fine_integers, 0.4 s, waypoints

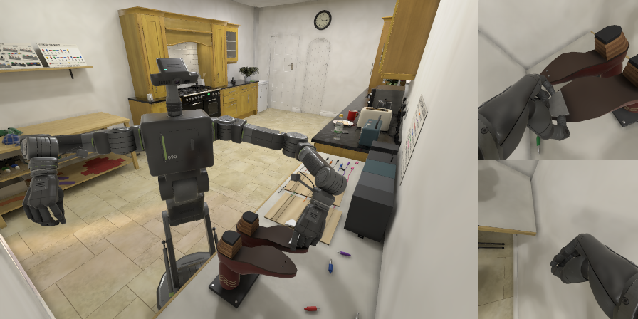R 296 -397 327, 0 0 -100, 100 1 0, 0, tips 15 41 124, 21 51 126, 4 50 125, -12 51 122, -27 53 110. L 554 279 232, -14 -10 -99, -59 81 0, 28, tips 16 -18 107, 16 -76 107, 6 -45 63, -10 -43 56, -22 -42 51. Base. Camera 971 -72 778, -84 31 -44, 35 94 0
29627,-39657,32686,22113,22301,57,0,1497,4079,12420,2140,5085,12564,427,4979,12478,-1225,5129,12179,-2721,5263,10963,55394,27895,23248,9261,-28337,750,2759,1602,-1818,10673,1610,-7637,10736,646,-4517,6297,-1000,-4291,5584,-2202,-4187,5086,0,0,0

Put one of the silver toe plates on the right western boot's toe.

29628,-39663,32678,22118,22307,57,36,1582,4427,12324,2081,4695,12383,433,4846,12454,-1225,5176,12177,-2714,5260,10964,55419,27831,23383,9257,-28338,748,2538,1679,-1809,10678,1610,-7634,10836,648,-4446,6259,-1011,-4315,5576,-2166,-4188,5076,6,-11,-1
